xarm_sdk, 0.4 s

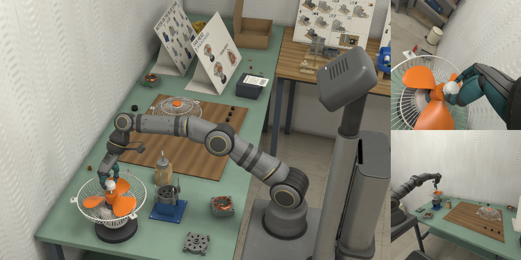R 639 67 206, -1 0 -100, 47 88 0, 17, tips 12 19 104, 12 58 105, 5 38 53. Base. Camera 58 1155 1297, 21 -78 -59, -97 -25 -1
arm.set_servo_cartesian([638.7, 67.5, 205.6, -179.9, -0.3, 151.9])
arm.set_gripper_position(180)
arm.move_thumb(12.4, 18.5, 104.0)
arm.move_index(12.5, 58.3, 105.1)
arm.move_middle(5.4, 38.0, 52.5)
base.move(0.0, 0.0, 0.0)

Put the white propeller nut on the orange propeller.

arm.set_servo_cartesian([639.4, 68.8, 204.1, -179.9, -0.3, 152.2])
arm.set_gripper_position(16)
arm.move_thumb(14.7, 37.0, 99.1)
arm.move_index(15.1, 40.4, 99.9)
arm.move_middle(5.4, 37.5, 53.2)
